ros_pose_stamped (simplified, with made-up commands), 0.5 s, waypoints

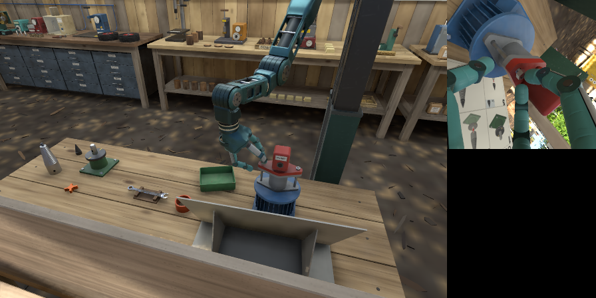R 145 430 214, -64 -25 -72, -67 -26 69, 33, tips 0 -47 153, 12 7 152, -12 7 152. Base. Camera 50 1076 692, 27 -78 -56, -95 -32 -1
pose: {position: {x: 0.1447, y: 0.4302, z: 0.2138}, orientation: {x: 0.765, y: -0.525, z: -0.209, w: 0.308}}
gripper: {position: 0.0330}
thumb: {thumb_x: 0.0000, thumb_y: -0.0467, thumb_z: 0.1527}
index: {index_x: 0.0119, index_y: 0.0069, index_z: 0.1523}
middle: {middle_x: -0.0121, middle_y: 0.0070, middle_z: 0.1521}
base: {forward: 0.0000, left: 0.0000, turn_left: 0.000}

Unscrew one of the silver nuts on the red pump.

pose: {position: {x: 0.1426, y: 0.4197, z: 0.2119}, orientation: {x: 0.366, y: -0.851, z: -0.345, w: 0.150}}
gripper: {position: 0.0332}
thumb: {thumb_x: 0.0000, thumb_y: -0.0466, thumb_z: 0.1527}
index: {index_x: 0.0120, index_y: 0.0071, index_z: 0.1525}
middle: {middle_x: -0.0124, middle_y: 0.0070, middle_z: 0.1520}
base: {forward: 0.0002, left: 0.0000, turn_left: 0.000}
